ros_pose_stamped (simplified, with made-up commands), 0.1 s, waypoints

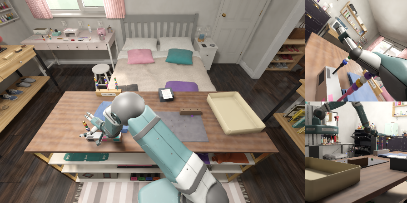R 528 453 946, 34 30 -89, 67 59 45, 90, tips 118 43 37, 27 142 98, 4 153 102. Base. Head -8 47. Camera -8 161 1680, 69 -10 -71, -14 -99 0
pose: {position: {x: 0.5283, y: 0.4527, z: 0.9456}, orientation: {x: 0.398, y: 0.888, z: 0.209, w: 0.096}}
gripper: {position: 0.0901}
thumb: {thumb_x: 0.1182, thumb_y: 0.0426, thumb_z: 0.0369}
index: {index_x: 0.0265, index_y: 0.1425, index_z: 0.0983}
middle: {middle_x: 0.0043, middle_y: 0.1530, middle_z: 0.1021}
base: {forward: 0.0000, left: 0.0000, turn_left: 0.000}
head: {pan: -0.140, tilt: 0.812}

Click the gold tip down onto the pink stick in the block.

pose: {position: {x: 0.5279, y: 0.4543, z: 0.9446}, orientation: {x: 0.399, y: 0.885, z: 0.221, w: 0.099}}
gripper: {position: 0.0900}
thumb: {thumb_x: 0.1182, thumb_y: 0.0421, thumb_z: 0.0359}
middle: {middle_x: 0.0044, middle_y: 0.1530, middle_z: 0.1021}
head: {pan: -0.135, tilt: 0.814}
